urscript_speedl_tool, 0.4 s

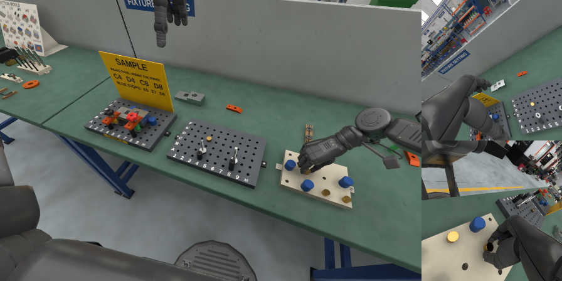R 327 510 285, 0 100 0, -99 0 -14, 9, tips 15 28 125, 15 61 126, 6 43 74, -10 40 66, -21 40 59. L -75 116 379, 0 100 0, -20 0 -98, 96, tips 15 12 123, 21 -106 124, 4 -106 125, -13 -107 122, -28 -104 102. Base. Head 12 50. Camera 545, 0 77 63, 100 0 0

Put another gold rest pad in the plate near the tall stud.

speedl(in_tool([0.000, 0.000, 0.000, 0.00, 0.00, 0.00]), a=5) # right
rq_move(255) # right
set_thumb([0.006, 0.050, -0.015]) # right
set_index([0.006, -0.031, -0.013]) # right
set_middle([0.001, 0.000, -0.005]) # right
set_ring([0.000, -0.001, -0.005]) # right
set_little([0.001, 0.000, -0.006]) # right
speedl(in_tool([0.000, 0.000, 0.000, 0.00, 0.00, 0.00]), a=5) # left
rq_move(0) # left
set_thumb([0.000, 0.000, 0.000]) # left
set_index([0.000, 0.000, 0.000]) # left
set_middle([0.000, 0.000, 0.000]) # left
set_ring([0.000, 0.000, 0.000]) # left
set_little([0.000, 0.000, 0.000]) # left
set_base([0.000, 0.000, 0.000])
set_head([0.00, 0.00])
